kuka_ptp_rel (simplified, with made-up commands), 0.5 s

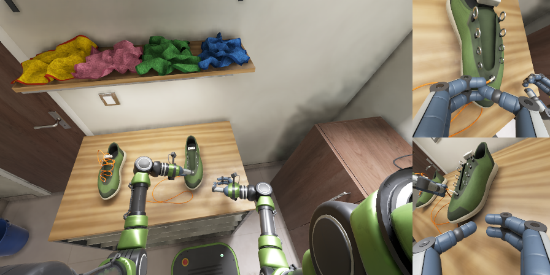R joints 17 -16 90 83 -92 23, 439 -110 946, 64 58 -50, 41 -81 -42, 13, tips 0 -16 129, 12 14 131, -12 15 130. L joints -3 2 90 67 -91 68, 500 32 970, 23 -49 -84, -36 -85 39, 0, tips 0 4 128, 12 -1 130, -12 0 130. Torso joints 788. Base. Camera 106 -11 1785, 59 -9 -80, -15 -99 0

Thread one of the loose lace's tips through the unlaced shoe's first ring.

R: GRIP(13.1)
L: PTP_REL {A1 -0.90, A2 0.01, A3 0.49, A4 -1.54, A5 0.53, A6 0.95}
